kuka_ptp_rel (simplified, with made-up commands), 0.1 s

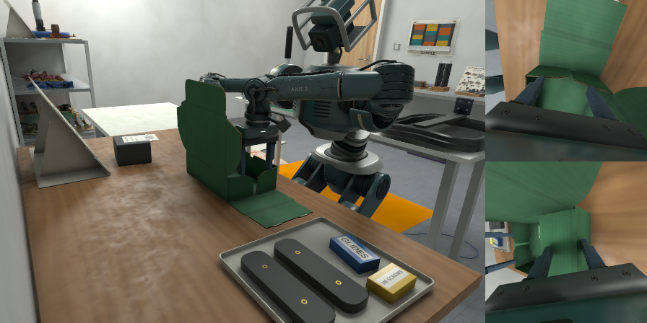R joints 86 49 -83 114 -95 58 -120, 477 -79 83, 31 52 -80, 18 -86 -48, 56. L joints 110 36 -107 100 106 -83 150, 459 148 82, -1 0 -100, 100 0 -1, 81. Torso joints 243. Base. Camera 965 807 399, -54 -77 -34, -82 56 3

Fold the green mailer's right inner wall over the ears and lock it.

R: PTP_REL {A1 0.72, A2 -0.95, A3 -0.75, A4 0.18, A5 -1.71, A6 1.57, A7 2.01}
R: GRIP(53.3)
L: GRIP(82.1)
